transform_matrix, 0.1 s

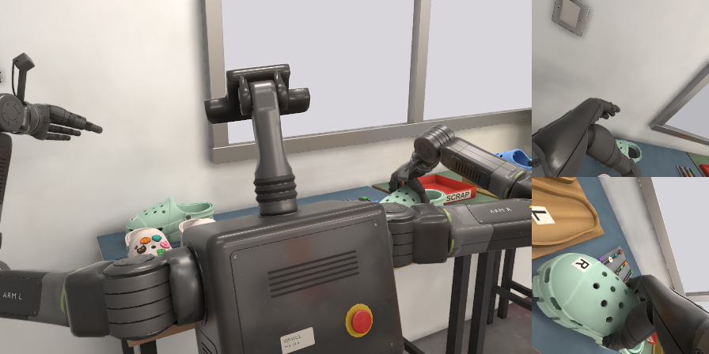R 370 -542 105, 6 -40 -91, 99 15 0, 80, tips 16 0 124, 21 94 125, 4 97 125, -13 97 122, -28 92 108. L 565 230 359, 21 -90 -38, -98 -21 -3, 96, tips 15 12 123, 21 -106 124, 4 -106 125, -13 -107 122, -28 -104 102. Base. Camera -500 295 509, 87 -41 -27, -43 -90 -3
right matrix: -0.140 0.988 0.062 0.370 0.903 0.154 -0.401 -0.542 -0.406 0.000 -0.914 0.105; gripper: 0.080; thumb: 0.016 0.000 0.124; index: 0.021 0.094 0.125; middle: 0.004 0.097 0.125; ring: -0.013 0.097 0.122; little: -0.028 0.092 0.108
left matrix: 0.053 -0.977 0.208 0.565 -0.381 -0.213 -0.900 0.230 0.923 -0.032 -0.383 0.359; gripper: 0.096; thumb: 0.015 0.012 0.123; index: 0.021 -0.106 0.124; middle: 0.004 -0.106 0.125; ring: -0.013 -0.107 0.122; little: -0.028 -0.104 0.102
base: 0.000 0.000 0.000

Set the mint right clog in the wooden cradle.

right matrix: -0.303 0.944 0.133 0.382 0.863 0.331 -0.383 -0.493 -0.405 -0.001 -0.914 0.116; gripper: 0.065; thumb: 0.016 0.022 0.124; index: 0.021 0.082 0.126; middle: 0.004 0.090 0.125; ring: -0.012 0.094 0.122; little: -0.027 0.092 0.108
left matrix: 0.052 -0.977 0.209 0.565 -0.380 -0.212 -0.900 0.230 0.923 -0.033 -0.382 0.359
